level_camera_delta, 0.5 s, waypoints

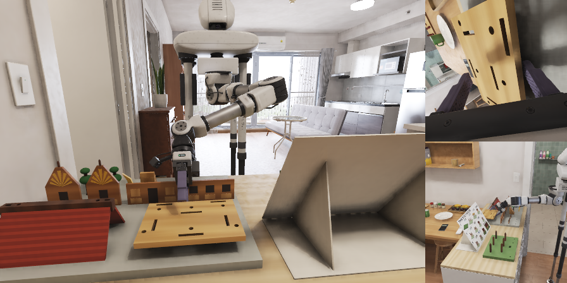R -77 270 478, 7 66 -75, -6 75 65, 80. Base. Camera 344, 0 23 97, 100 1 0

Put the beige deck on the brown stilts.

R500506494499500500460 B500500500
